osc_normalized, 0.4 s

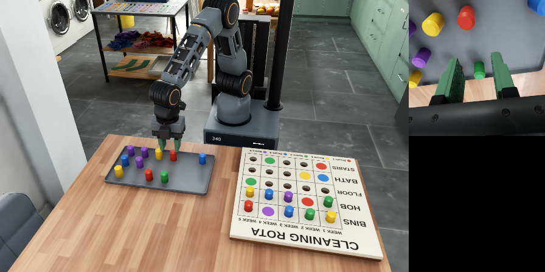R 439 -156 1031, 0 0 -100, -3 100 0, 38. Base. Camera 1215 131 1665, -79 -18 -59, -21 98 -1

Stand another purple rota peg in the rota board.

[-0.181, -0.524, -0.068, 0.000, 0.000, 0.000, 0.20, 0.000, 0.000, 0.000]
